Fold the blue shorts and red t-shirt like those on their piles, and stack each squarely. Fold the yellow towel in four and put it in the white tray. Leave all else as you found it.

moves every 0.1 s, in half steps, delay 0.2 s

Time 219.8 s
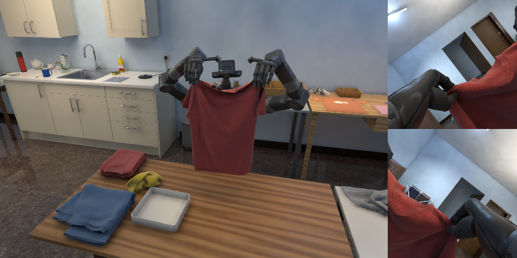C525 R508568521493574434492433426000t513538625i517550625m503548625r487547622l472549610e466593617 L569568503468574441535567566000t516454621i521441625m504442624r487446622l472444609e641606572

R499498502 B510562501
B509561501
B508557501
B508552501
B507545501
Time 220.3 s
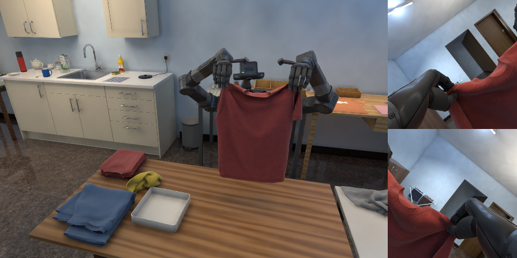C525 R539568506492574434492433426000t513538625i517550625m503548625r487547622l472549610e495593602 L600569489468574441535567566000t516454621i521441625m504442624r487446622l472444609e671606559

B505536501
B504525501
B502515501
hold
hold
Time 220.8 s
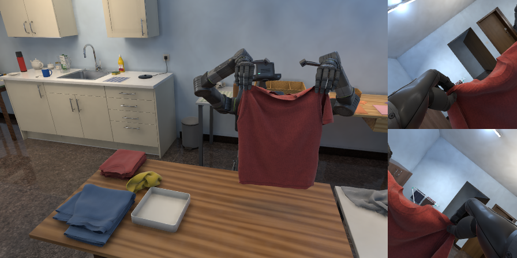C525 R555568499493574433492433426000t513538625i517550625m503548625r487547622l472549610e510593595 L616568482468574441534567566000t516454621i521441625m504442624r487446622l472444609e687606552

hold
hold
hold
hold
hold
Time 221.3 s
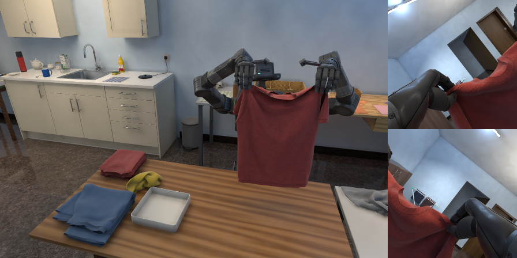C525 R555568499493574433492433426000t513538625i517550625m503548625r487547622l472549610e511593595 L616568482468574441535567566000t516454621i521441625m504442624r487446622l472444609e687606552

hold
hold
R499498504
hold
hold
